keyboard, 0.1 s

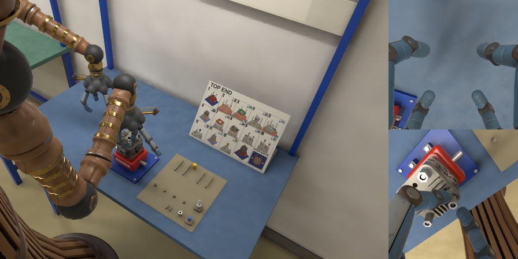R -186 918 858, -1 100 0, -49 0 -87, 22, tips 0 -21 179, 144 0 159, 0 21 179, -146 0 158. L -373 993 1160, 0 100 0, -63 0 78, 101, tips 0 60 179, 61 0 179, 0 -60 179, -60 0 179. Base. Camera 1108, 6 69 72, 100 -9 0

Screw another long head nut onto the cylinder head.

R> f1 x2 thumb 0 3 0 middle 0 -2 0 L> x1
